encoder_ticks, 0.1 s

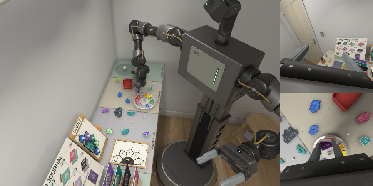R joints 28 82 -91 124 -28 -48 -9, 217 -483 98, 14 -15 -98, -88 -47 -6, 36. L joints 10 81 7 137 -33 -31 -103, 533 393 588, 96 -22 -15, -26 -86 -44, 110. Torso joints 926. Base. Camera 881 507 1199, -41 -60 -69, -82 57 0
2371,2977,1008,3457,1727,1504,1941,36,2167,2964,2130,3606,1672,1691,871,110,926,0,0,2048

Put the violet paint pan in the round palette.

2384,2918,1034,3437,1698,1572,2062,28,2167,2964,2130,3605,1672,1691,871,110,926,0,0,2048
